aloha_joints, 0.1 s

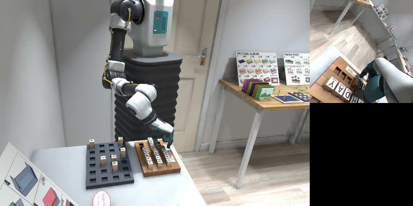R joints 6 14 97 48 -80 -73, 441 -213 34, 19 -2 -98, 31 95 4, 16, tips 15 25 124, 15 69 125, 7 44 71, -10 41 61, -22 40 56. Torso joints 460. Base. Camera 1031 -716 578, -73 55 -41, 57 82 7
[0.109, 0.245, 1.690, 0.837, -1.396, -1.268, 0.17, 0.015, 0.025, 0.124, 0.015, 0.069, 0.125, 0.007, 0.044, 0.071, -0.010, 0.041, 0.061, -0.022, 0.040, 0.056, 0.460, 0.000, 0.000, 0.000]

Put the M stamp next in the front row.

[0.109, 0.245, 1.690, 0.837, -1.396, -1.268, 0.17, 0.015, 0.025, 0.124, 0.014, 0.068, 0.125, 0.007, 0.044, 0.074, -0.010, 0.042, 0.064, -0.021, 0.039, 0.059, 0.460, 0.000, 0.000, 0.000]
